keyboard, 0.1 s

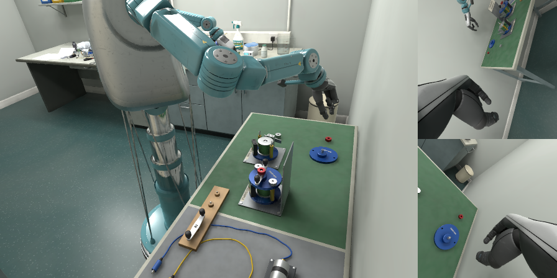R 352 444 807, 23 94 -24, 72 0 69, 12, tips 15 28 124, 15 65 126, 7 44 74. L 85 447 1471, 26 94 22, -66 0 75, 11, tips 16 -28 124, 16 -65 125, 6 -43 74. Base. Camera 656, -5 53 84, 100 9 0

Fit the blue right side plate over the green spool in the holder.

B 3 3 0.9
